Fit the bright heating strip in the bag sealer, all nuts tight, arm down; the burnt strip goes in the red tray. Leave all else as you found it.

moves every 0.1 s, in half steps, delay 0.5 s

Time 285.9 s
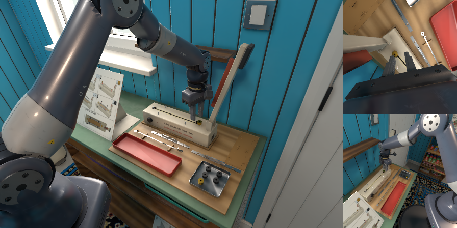C536 R522618408500600500410500457028e473511359

hold
R499502499500500500496
R497508497
R499518496
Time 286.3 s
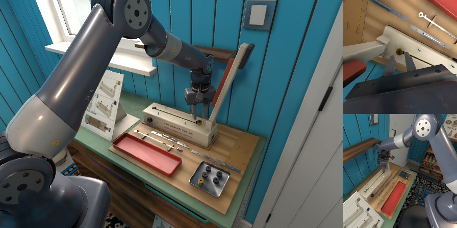C536 R524622411500600500401500486028e475515361

R499522496
R499518499
R499510499
R499504499
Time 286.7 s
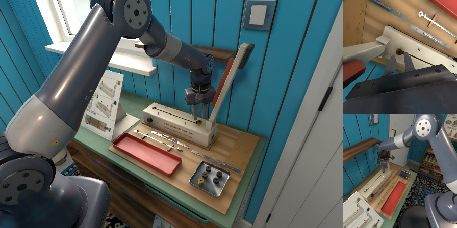C536 R524623410500600500401500486024e475515361

hold
hold
R497500497500462500487
R496500498500422500500
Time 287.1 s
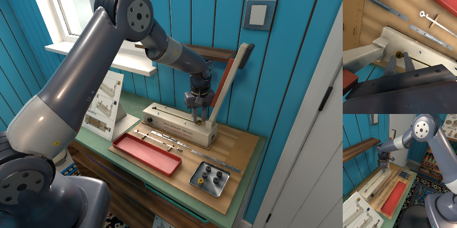C536 R524626410500600500401500486024e476517362

R494500497500400500500
R496500496500388500500
R497500494500384500500
R497500494500384500500
R499500493501384499500
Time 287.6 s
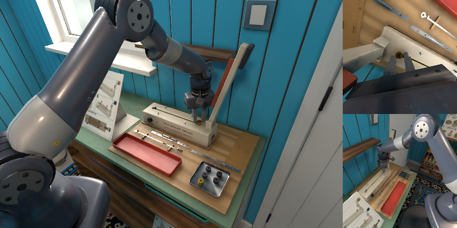C536 R524627410500600500406500467020e476517362

R500500494501392499500
R502500496500434500500
R501502499500476500500
hold
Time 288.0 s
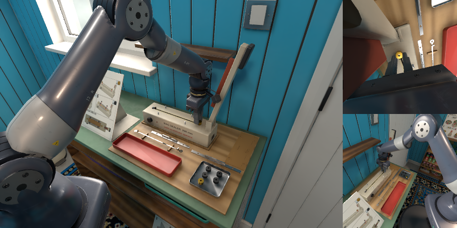C536 R522627409500600500462500408018e476516362

hold
R500502503500540497510
R501502504500580497506
R501502504500602500500
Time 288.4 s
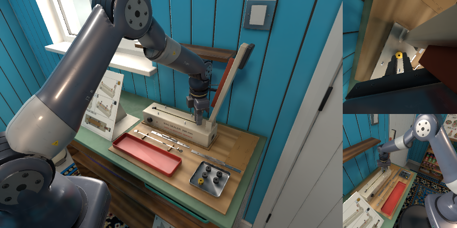C536 R522626408499600500524500403017e476516361

R500502503501612501500
R501500504500616500500
R503500503500618500500
R503502503500614500500
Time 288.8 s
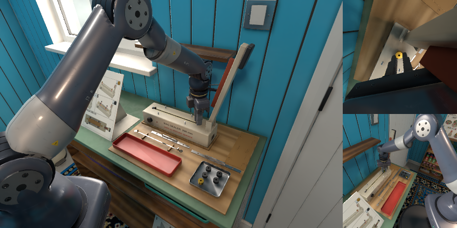C536 R522626408500600500505500400023e476516362

R504502502500608500500
R503500500500566500500
R500500497501522499500
hold
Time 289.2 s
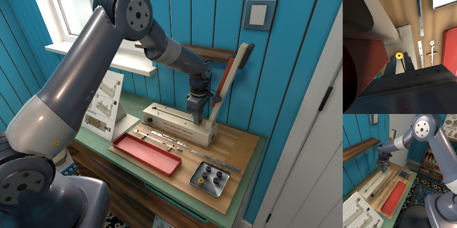C536 R523627410500600500428500430023e476517362

R499500499500500500500
hold
hold
R499502499
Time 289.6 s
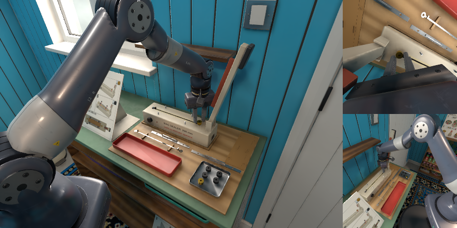C536 R524627410500600500401500486023e476517362

hold
hold
R497502497
hold
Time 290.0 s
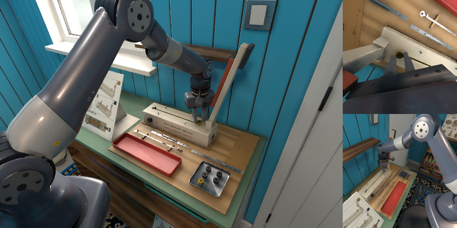C536 R524627410500600500401500486023e476517362

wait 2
R499500499500462500492
R496500498500422500500
R494500497500400500500
R495500494500390500500
R495500494500386500500
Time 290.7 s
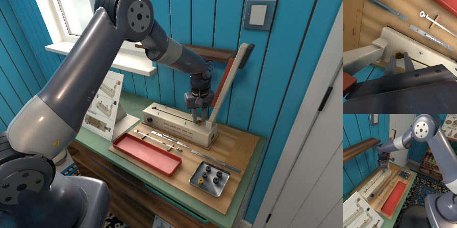C536 R524627410500600500401500486023e476517362

R496500493500382500500
R496500493500384500500
R499500493500392500500
R497500494500434500500
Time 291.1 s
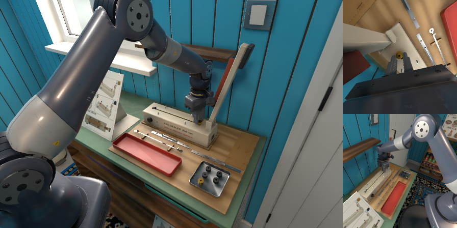C536 R523627409500600500434500425019e476516362

R499500496500476500500
hold
hold
R497500500500540500510
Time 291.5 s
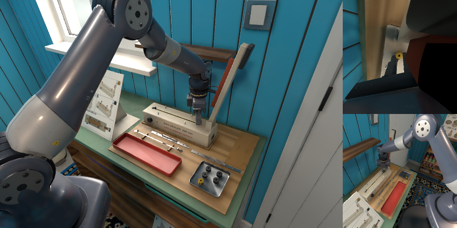C536 R523627408500600500514500401019e476516361

R499500501500580500505
R500502503500600500500
R501502504500610500500
R501502504500614500500
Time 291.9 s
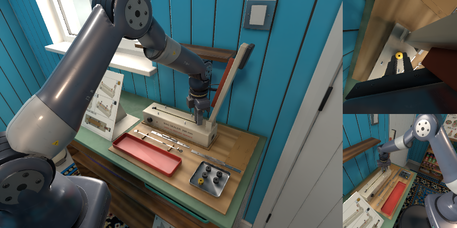C536 R523627408500600500524500403019e476515361

R501500504500616500500
R504500504501616499500
R504500502501608499500
R501502499500566500500
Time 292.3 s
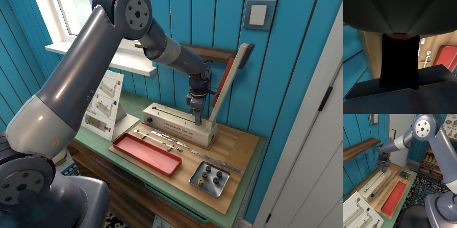C536 R523627409500600500455500411024e476516362

R501502499500522500500
hold
R499500499
hold
